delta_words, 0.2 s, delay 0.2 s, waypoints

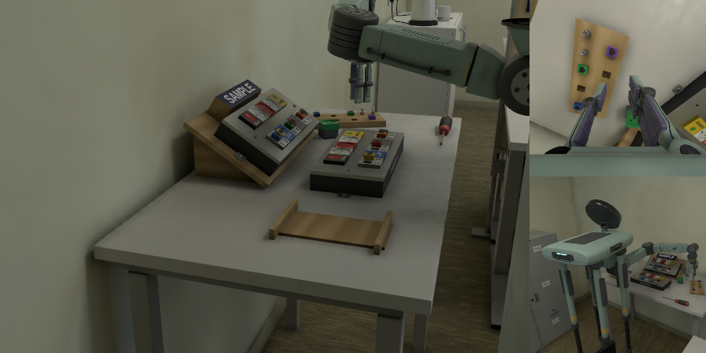R 251 368 1620, 1 100 -1, 35 -2 -94, 36. Base. Camera 464, -1 35 94, 100 1 0

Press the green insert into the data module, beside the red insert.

R left 8 down 28 away 74 tipaway 1 cw 16 B499500500
